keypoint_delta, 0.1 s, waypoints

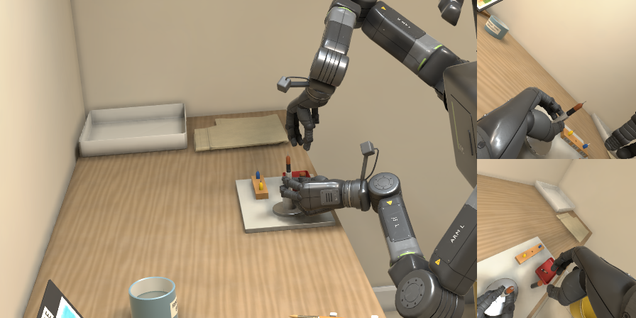R 112 592 1749, 0 100 -1, -43 1 90, 26, tips 15 26 124, 24 67 126, 7 67 125, -10 40 66, -21 39 59. L 78 658 1667, -56 9 83, 83 0 56, 6, tips 16 -35 124, 24 -56 126, 6 -57 125, -10 -43 56, -22 -42 51. Base. Camera 741, -2 34 94, 100 6 0

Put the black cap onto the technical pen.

R500514500510501502487500499t500500500i500500500m500500500r500500500l500500500 L500500499495500497505500504t504478491i497514494m500509496r500501500l501502501 B500500500
